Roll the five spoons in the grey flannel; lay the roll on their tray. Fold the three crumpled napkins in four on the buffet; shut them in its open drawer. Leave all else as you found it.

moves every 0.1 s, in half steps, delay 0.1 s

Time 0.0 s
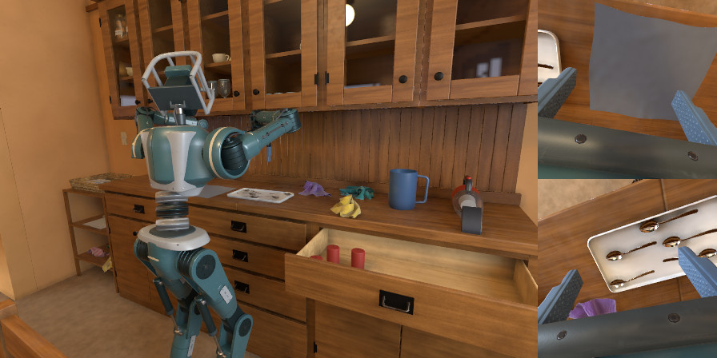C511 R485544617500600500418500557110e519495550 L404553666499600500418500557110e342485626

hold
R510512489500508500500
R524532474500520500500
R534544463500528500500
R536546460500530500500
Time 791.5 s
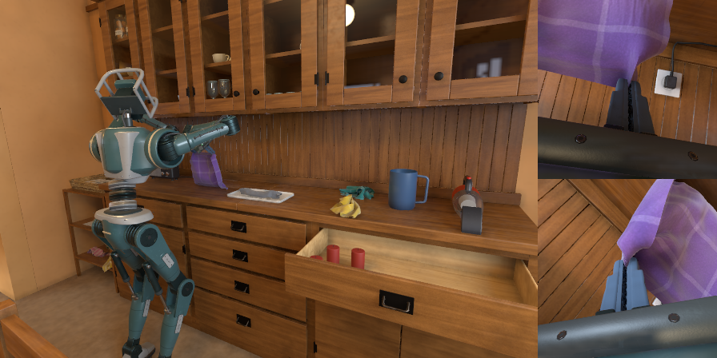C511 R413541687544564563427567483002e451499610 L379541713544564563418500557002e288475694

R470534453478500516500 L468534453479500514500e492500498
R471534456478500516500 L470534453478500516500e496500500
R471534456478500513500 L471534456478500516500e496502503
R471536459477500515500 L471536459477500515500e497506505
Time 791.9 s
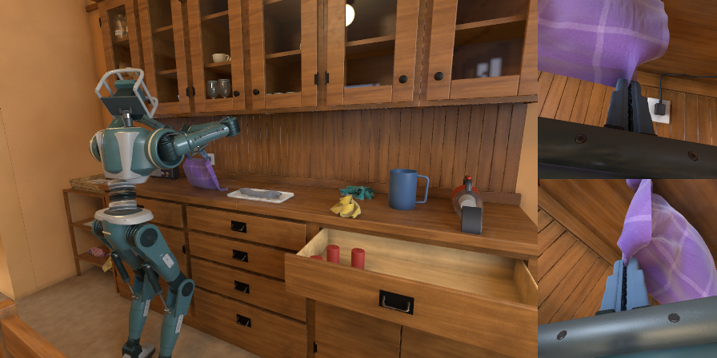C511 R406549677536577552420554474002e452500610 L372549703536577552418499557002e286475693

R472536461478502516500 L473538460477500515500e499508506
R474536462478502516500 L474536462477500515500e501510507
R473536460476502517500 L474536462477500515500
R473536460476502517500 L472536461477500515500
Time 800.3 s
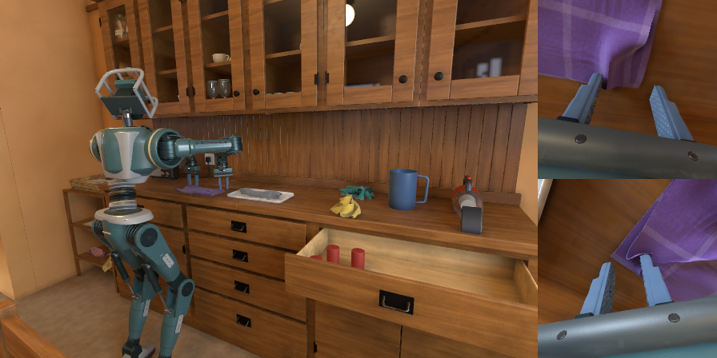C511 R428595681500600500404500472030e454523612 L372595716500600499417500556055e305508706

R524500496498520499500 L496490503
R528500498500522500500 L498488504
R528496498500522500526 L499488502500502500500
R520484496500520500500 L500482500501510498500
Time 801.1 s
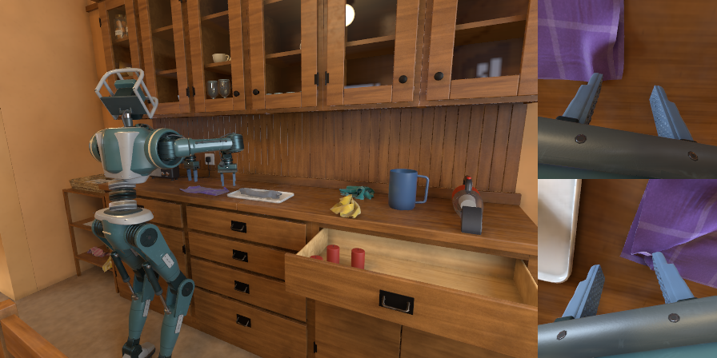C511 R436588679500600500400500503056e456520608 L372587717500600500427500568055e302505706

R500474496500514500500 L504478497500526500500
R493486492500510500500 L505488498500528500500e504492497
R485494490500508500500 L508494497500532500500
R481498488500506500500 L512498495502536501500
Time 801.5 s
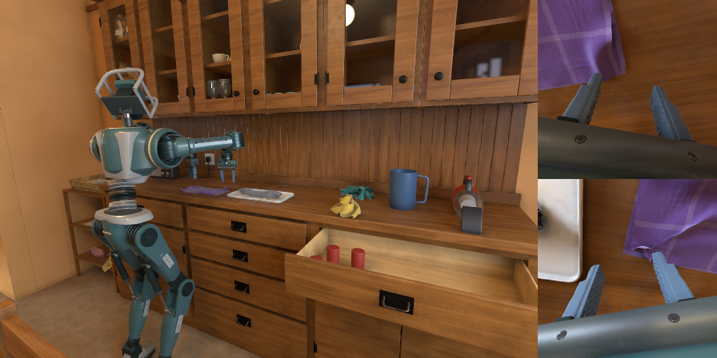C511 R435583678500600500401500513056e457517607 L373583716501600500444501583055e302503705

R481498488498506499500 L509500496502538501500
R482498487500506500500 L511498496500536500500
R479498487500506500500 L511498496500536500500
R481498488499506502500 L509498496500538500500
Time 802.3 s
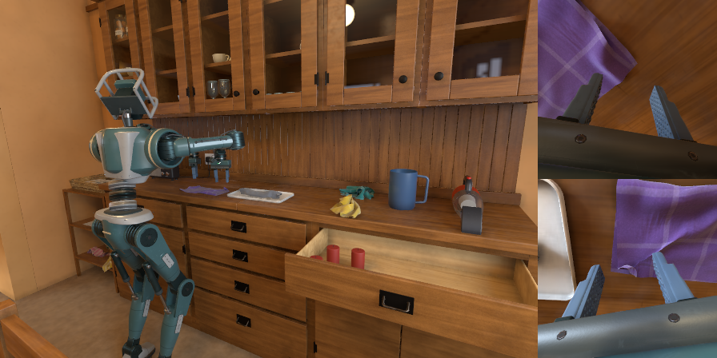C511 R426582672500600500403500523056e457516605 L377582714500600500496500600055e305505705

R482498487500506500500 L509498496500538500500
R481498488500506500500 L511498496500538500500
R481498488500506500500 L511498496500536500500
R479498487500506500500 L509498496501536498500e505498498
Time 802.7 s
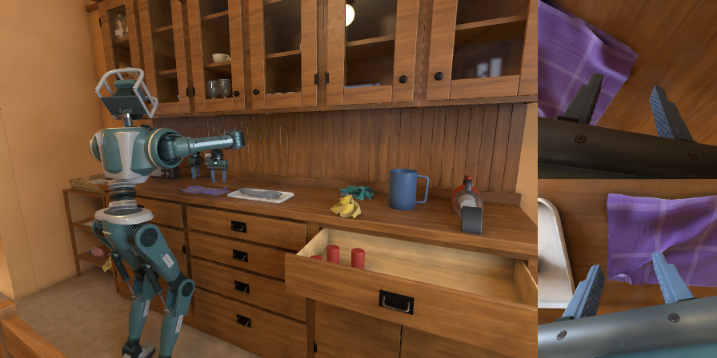C511 R422582670500600500404500527056e458516604 L379581713500600500525500597055e307507705

R482498487500506500500 L509498496501536498500e508496497
R488498492500504500500 L506498496500522500500
hold
hold
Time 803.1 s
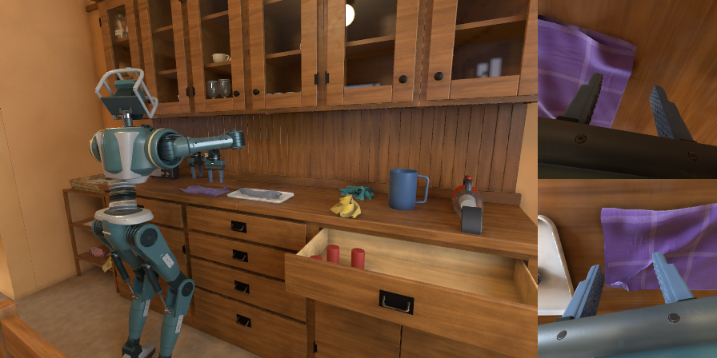C511 R419581668501600500405500531056e458516604 L381581713500600500544500590055e308507704

hold
R492498494499504502500 L505498498502514501500
R485498490499506502500e500494500 L510498498502530501500
R479500494500506500500e496494507 L513500496500538500500
R472502497500506500500e493494514 L513504491500538500500
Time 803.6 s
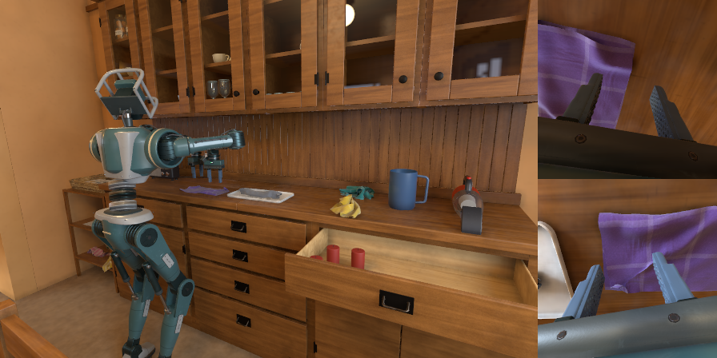C511 R418581667500600500406500533056e458515604 L382581712500600500553500585055e309507704

R470504498500508500500 L513506491500538500500
R471502499500508500500 L515502492502538501500
R471502499500506500500 L515504492500536500500
R469502500500506500500 L516504490500536500500
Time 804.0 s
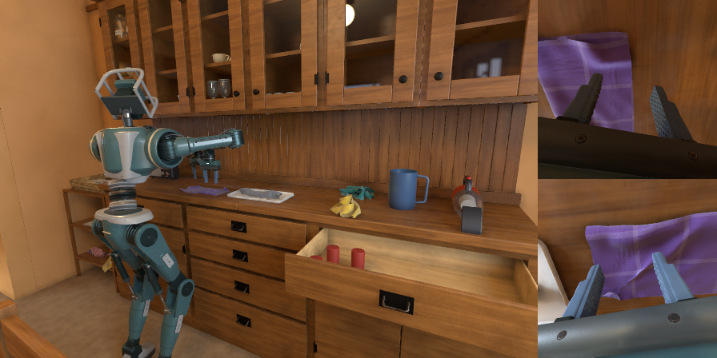C511 R412581666500600500407500538056e456515607 L385582711500600500575500566055e312509704

R469504500500506500500 L513504491500538500500
R470504498500508500500 L513504491500538500500
R471502499500508500500 L515506492500536500500e514502494
R470502501499506502500 L516506490500536500500
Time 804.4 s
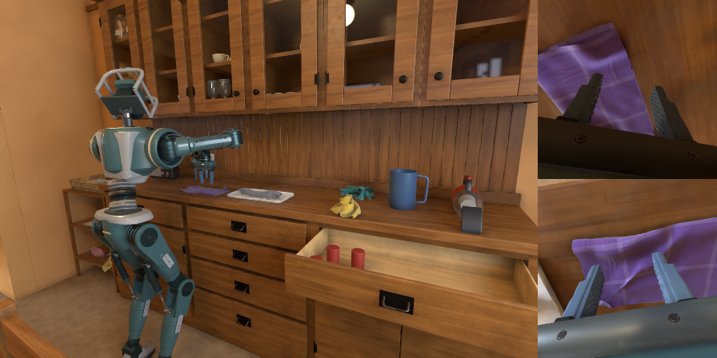C511 R405582666500600500410500543056e454515611 L388582709500600500591500542055e315511703

R469502500499506502500 L515504492500538500500
R470504498500506500500 L513504491500538500500
R471504499500506500500 L513504491501538498500
R471502499500508500500 L516504490501538498500
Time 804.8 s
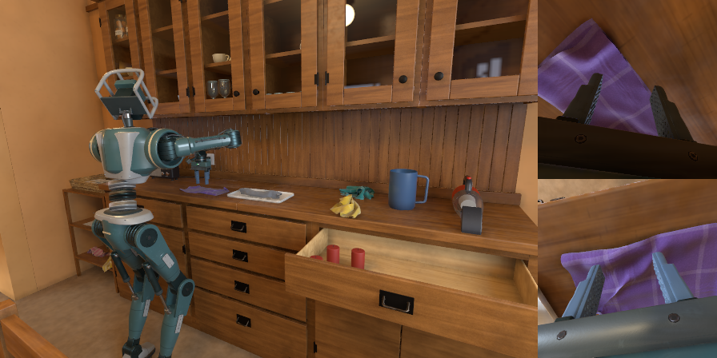C511 R398583666500600500412500547056e452515615 L391584707500600500599500515055e318512702

R469502500500508500500 L516504490500536500500
R469504500500506500500 L515506492502536501500e517504493
R470510505500506500500 L515510492500536500500e515500492
R470516510500506500500 L517514488500538500500e515506492
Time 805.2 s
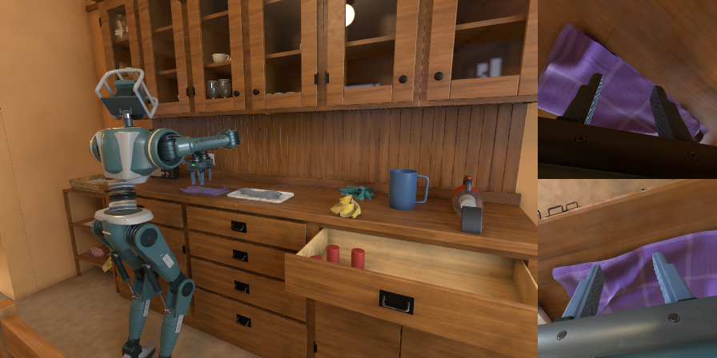C511 R392583666500600500414500552056e449516619 L395585705500600500599500487055e321514701

R469520513500504500500 L517516488500538500500
R470520514500504500500 L516516490500536500500
R471520512500504500500 L514514489500534500500
R474516512 L513512491500530500500
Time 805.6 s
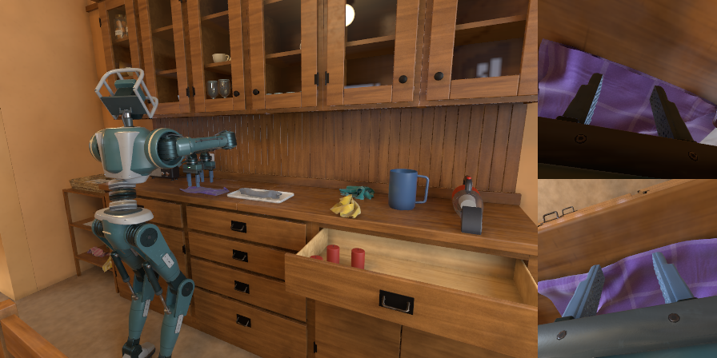C511 R385587669500600499416500555056e445518625 L398588702500600500592500460055e325516699

R482512509500502500500 L511510492500522500500
R488508505 L506508496500514500500
R495504502502502501500
L500500500
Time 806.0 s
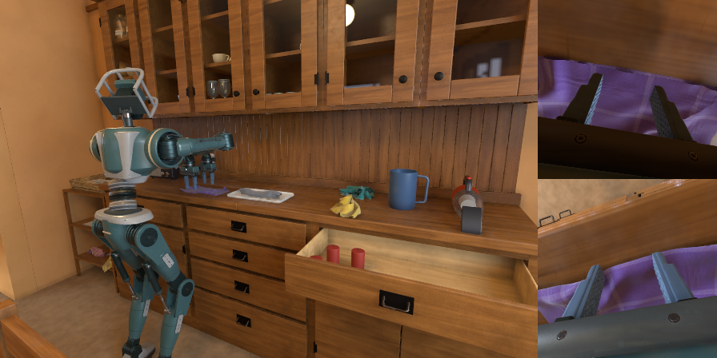C511 R381590670500600499417501556056e441519629 L400590701500600500583500444055e327518698

hold
hold
R504500500500498500500 L503502499
R511504501500496500500 L506504496
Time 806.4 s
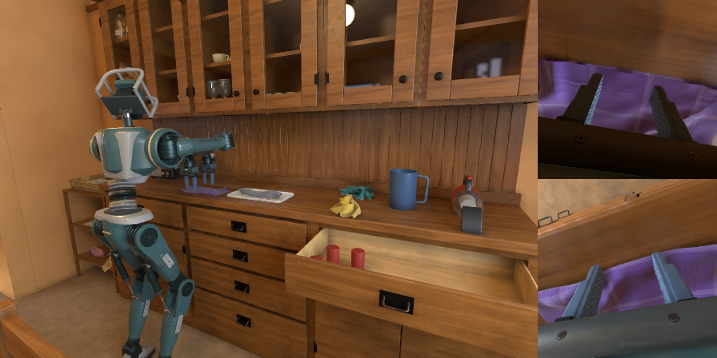C511 R381590671500600500418500557056e441520629 L400590701500600500583500444055e327518698

R520508501500492500500 L511508492500496500500
R526510502500490500500 L516510490500494500500
R529510501500488500500 L519510489500494500500
R529512501500488500500 L516512490501494498500
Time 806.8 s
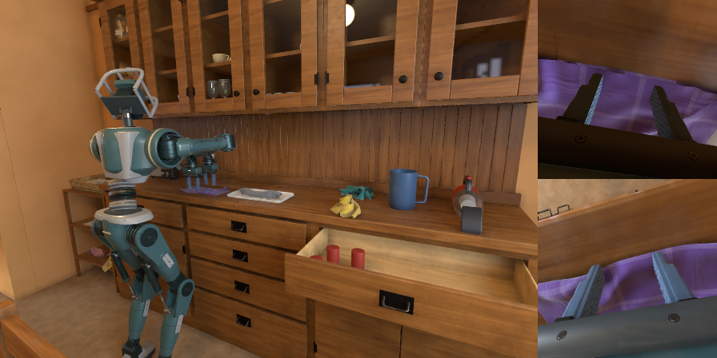C511 R385592671500600500414500551056e443520627 L403592699500600500584500446055e330520696

R518516500 L510516494
R506518501500498500500 L503518499
R502516501 L500516500
R500512500 L500512500
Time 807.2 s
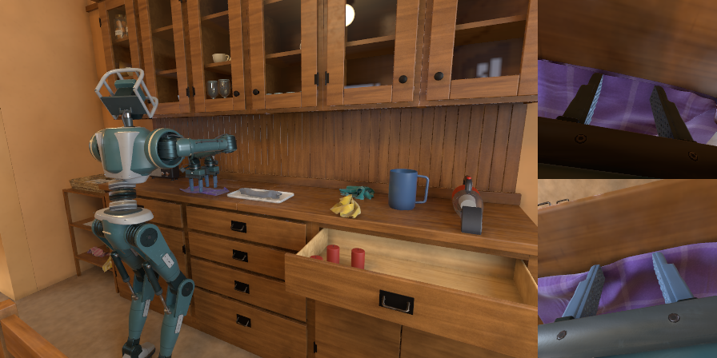C511 R389595671500600500412500547056e445522625 L405595698501600500586500448055e332522695

hold
L500502500
hold
R500500500
hold
R500502500 L500502500
R500506500 L500504500
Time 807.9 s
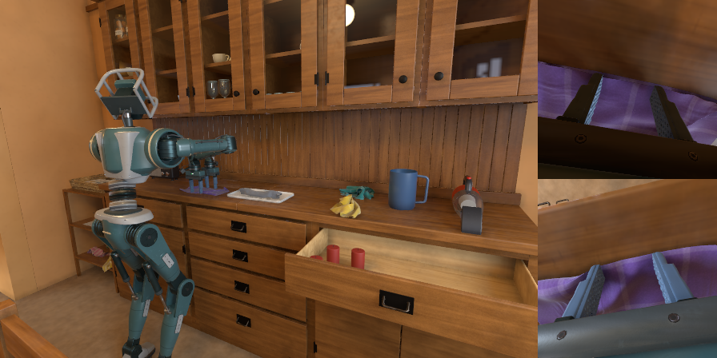C511 R389596671500600500412500547056e445523625 L405596698501600500586500448055e332523695

R500506500 L500506500
R500506500 L500506500
R500506500 L500506500
R500508500500500500494 L500506500499500502494
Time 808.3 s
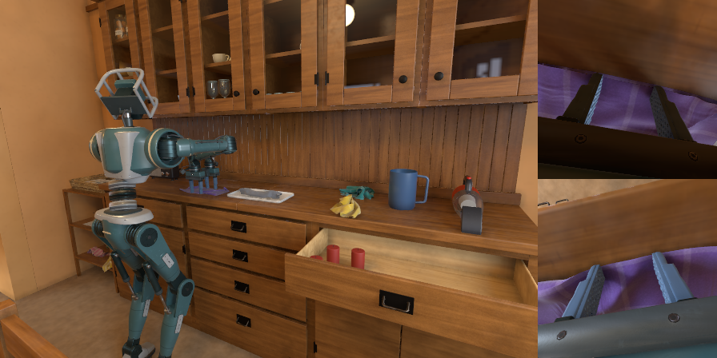C511 R389597671500600500412500547056e445523625 L405597698501600500586500448055e332523695

hold
R500508500500500500494 L500506500500500500500
R500506500
R500506500497500501494 L500506500500500500494
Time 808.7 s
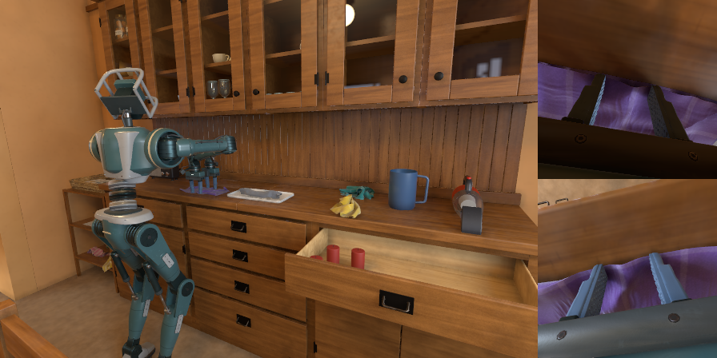C511 R389597671500600500412500548050e445523625 L405597698500600501586500448050e332523694

hold
hold
hold
R501506498500500500494 L500506500500500500494
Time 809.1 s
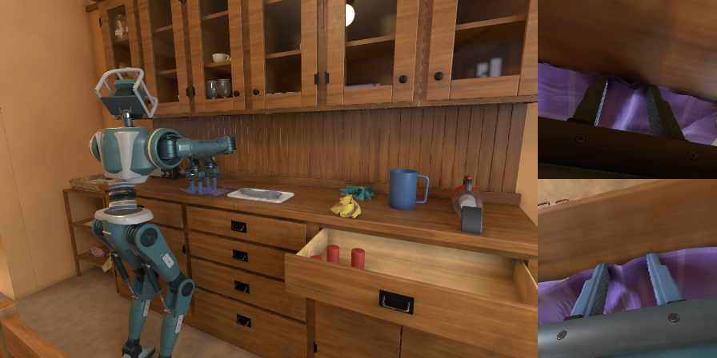C511 R388597671500600500412500548044e445523625 L405597698500600501586500448044e332523694

hold
hold
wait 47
R501506498497500501494 L500506500500500500494
hold
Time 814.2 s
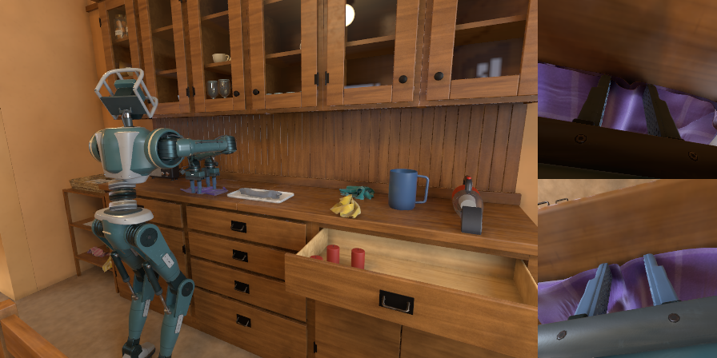C511 R388597671500600500412500548038e445523625 L405597698500600501586500448038e332523694

R501508498500500500497
hold
R501506498
hold
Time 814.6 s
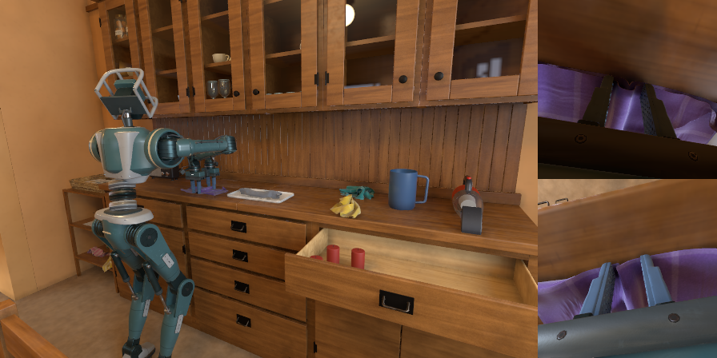C511 R388597671500600500412500548031e445523625 L405597698500600501586500448032e332523694

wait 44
R500506500497500501494 L499506502499500502494
hold
L500506500498500499496
hold
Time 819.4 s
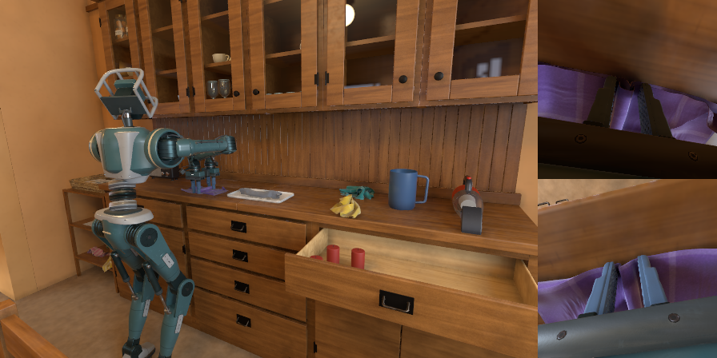C511 R388597671500600500412500548025e445523625 L405597698500600501586501448026e332523694

R503506499500500500494 L500506500500500500494
hold
hold
hold
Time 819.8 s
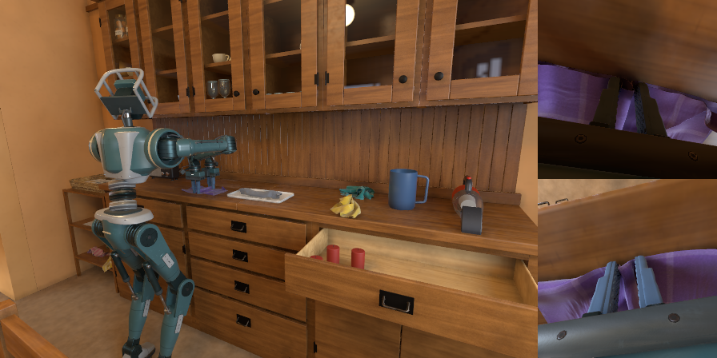C511 R389597671500600500412500548019e445523625 L405597698500600501586500448019e332524694

R501508498500500500494 L500506500500500500494
hold
R500506500
hold
R500506500497500501495 L500506500500500500495
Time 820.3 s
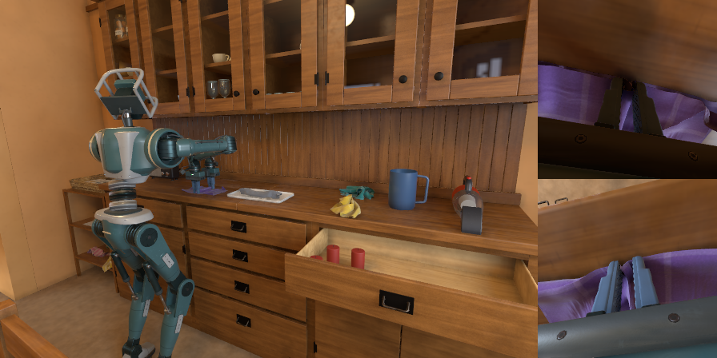C511 R389597671500600501412500548014e445523625 L405597698500600501586500448014e332523694

hold
R501506498500500500497
hold
R501506498497498501497 L497506501499500502496
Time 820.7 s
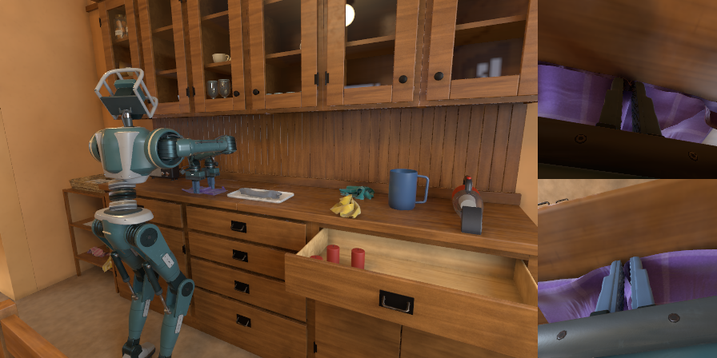C511 R389597671500600500412500548009e445523625 L405597698501600501586500448011e332523694

hold
R500506500500500500497
L500506500
R501508498
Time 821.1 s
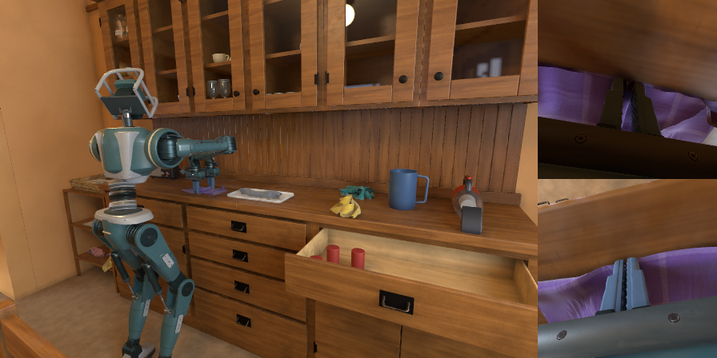C511 R389597671500600500412500547002e445523625 L405597698500600500586500449011e332523694

R501506498
hold
R501506498497500501504
hold
hold
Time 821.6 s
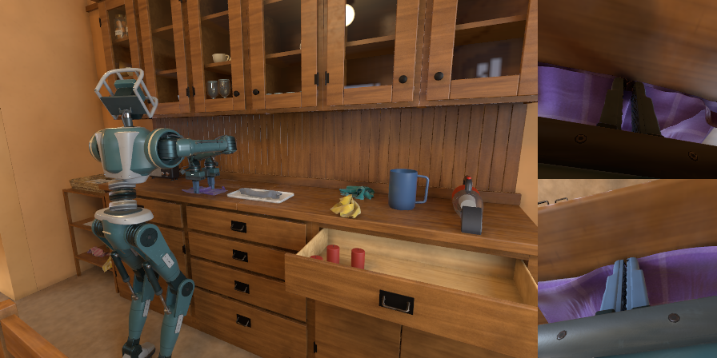C511 R389597671500600500412500547002e445523625 L405597698500600500586500449011e332524694

hold
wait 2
L500502500500500500510
L501502498500500500507
L504502497500500500506
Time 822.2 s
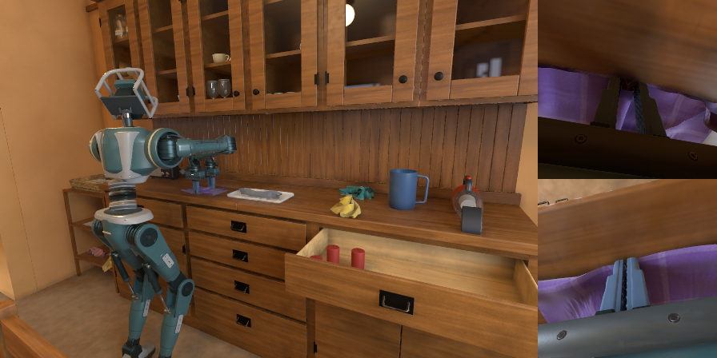C511 R389597671500600500412500547002e445523625 L405597698500600501586500449020e332523694

L506502496
L508502497
hold
hold
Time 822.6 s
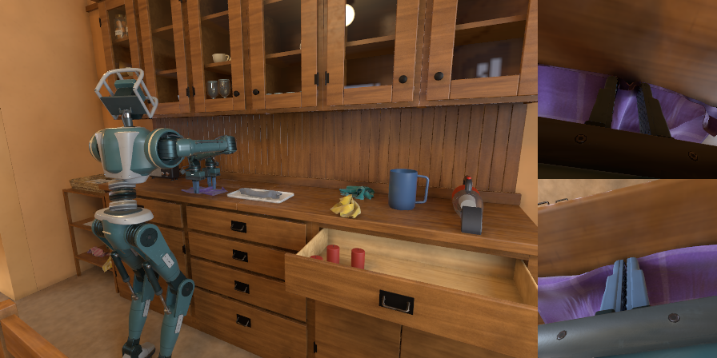C511 R389597671500600500412500547002e445523625 L406597697500600501586500449024e333524694

hold
hold
L500504500
hold
hold
L500506500
hold
hold
L500506500500500500494
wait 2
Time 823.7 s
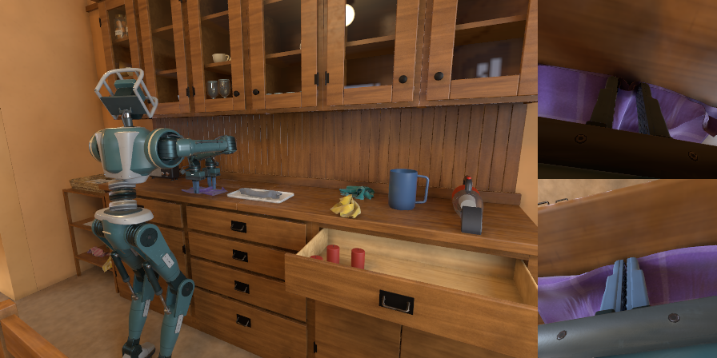C511 R389597671500600500412500547002e445523625 L406597697500600501586500448019e333524694

hold
L500506500500500500494
hold
hold
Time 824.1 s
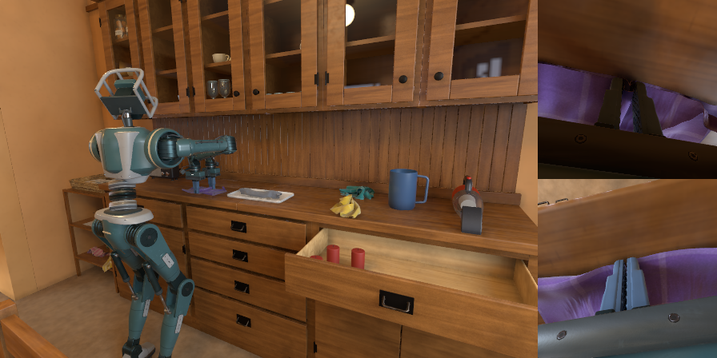C511 R389597671500600500412500547002e445523625 L406597697500600501586500448013e333524694

hold
L500506500500500500495
hold
hold
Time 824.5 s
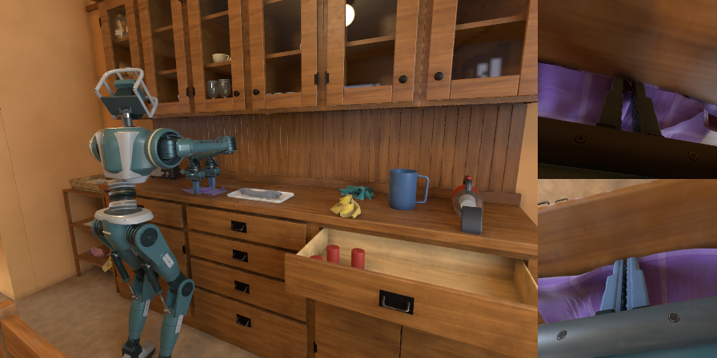C511 R389597671500600500412500547002e445523625 L406597697501600501586500448011e333524694

hold
L499506502499500502496
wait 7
L499502502
L499500502500500500510
L502498501500500500504
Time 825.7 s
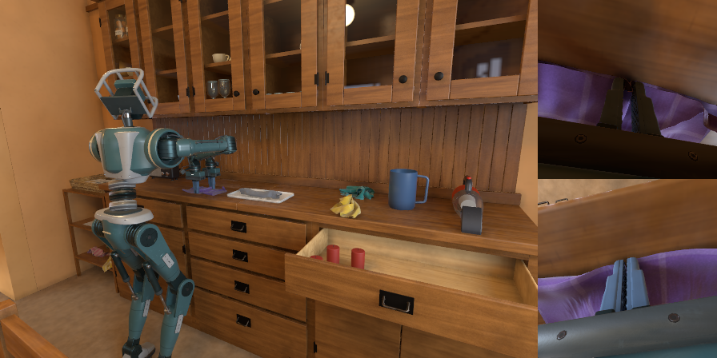C511 R389597671500600500412500547002e445523625 L406597697500600500586500448011e333524694

L502494501
L503496499
L503498499500500500507
L505500498
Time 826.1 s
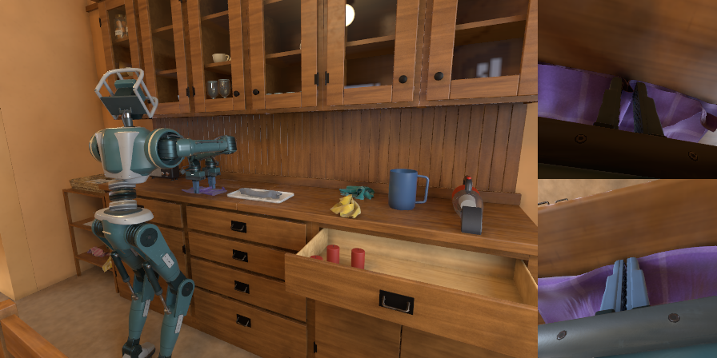C511 R389597671500600500412500547002e445523625 L406596697500600500586500448015e333523694

L506500496500500500504
L506500496
L504500497
hold
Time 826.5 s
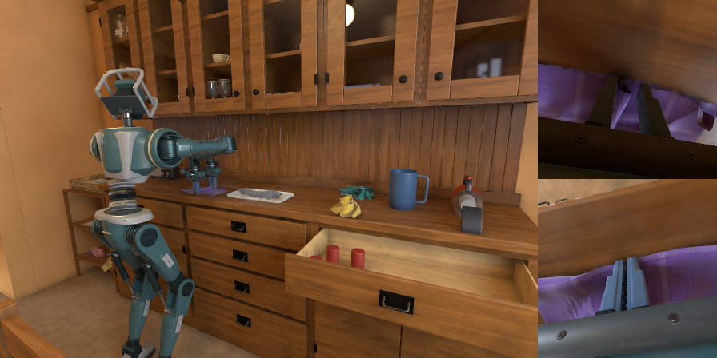C511 R389597671500600500412500547002e445523625 L408596696500600500586500449025e335524693

hold
L502502501
hold
hold
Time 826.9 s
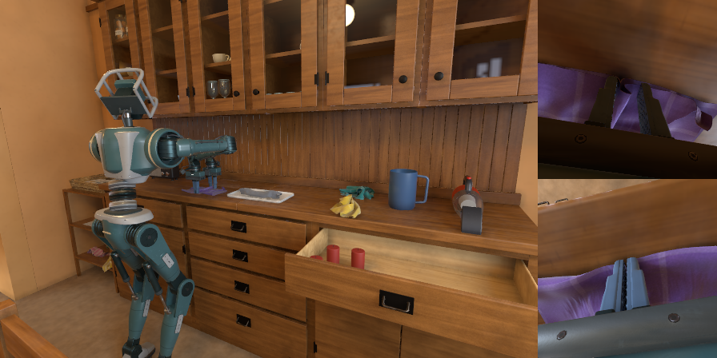C511 R389597671500600500412500547002e445523625 L408596696500600500586500448025e335524693

L500500500
hold
L500502500
L500506500
L500508500
L500506500
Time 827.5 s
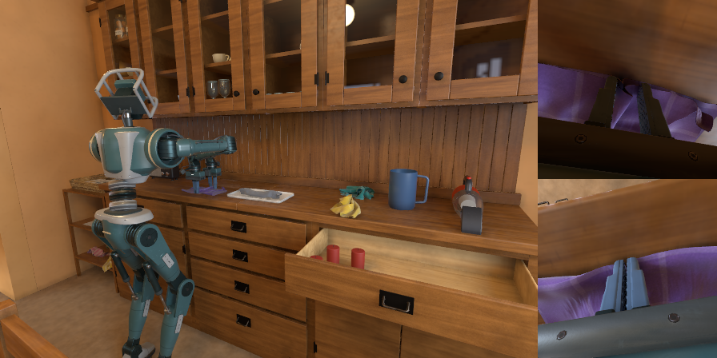C511 R389597671500600500412500547002e445523625 L408597696500600500586500448025e335524692

L500506500
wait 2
L499508502500500500494
hold
L496506503500500500494
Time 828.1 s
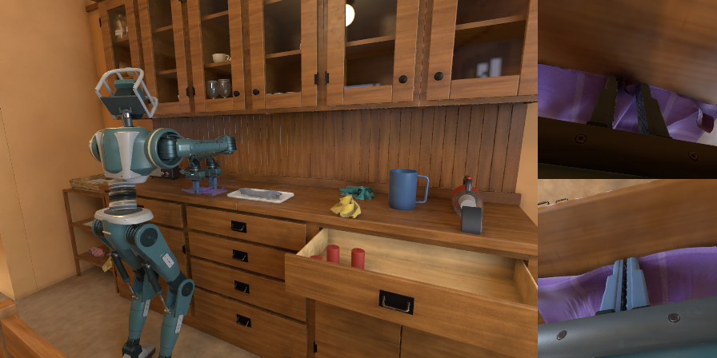C511 R389597671500600500412500547002e445523625 L408597696500600501586500449019e335524692

L496506503500500500494
L496506503500500500494
L496506503500500500496
L496506503500500500497
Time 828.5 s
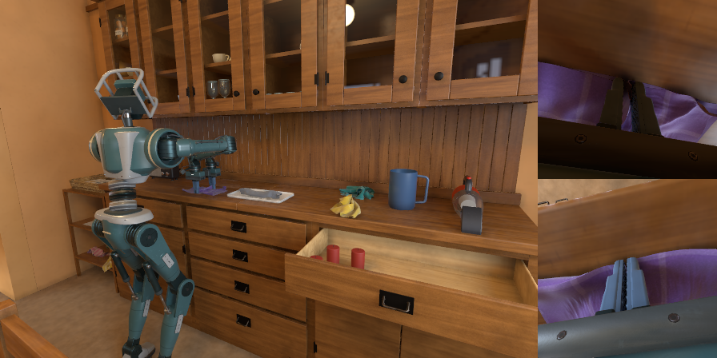C511 R389597671500600500412500547002e445523625 L407597697500600501586500449009e334524693

L496506503500500500497
L496506503500500500497
L498506504
hold
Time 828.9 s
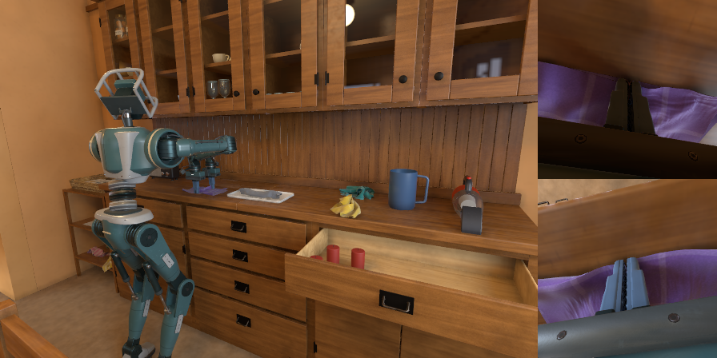C511 R389597671500600500412500547002e445523625 L406597697501600501586500448003e333524694

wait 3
R501502498500502500490 L499502502500502500500
R501494498 L499494502
R501482498498504499500 L499482502499502502500
R500470500498506499500 L500470500499504502500
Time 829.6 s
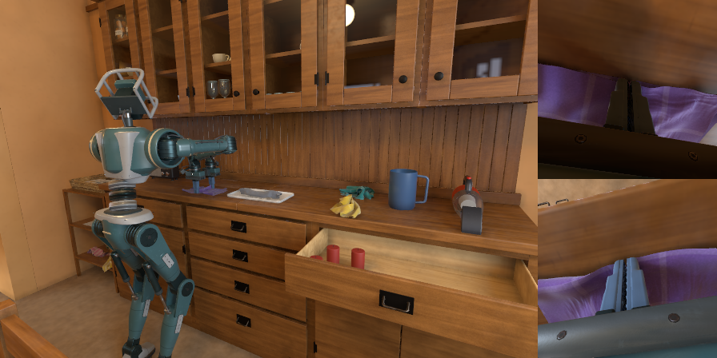C511 R389596671500600500412500548002e445523625 L406596697500600500585500448003e333524694

R499464497500506500500 L501462498
R502462496500506500500 L501460498500502500500
R502460496500504500500 L499462497500502500500
R500460496500504500500 L499462497500502500500
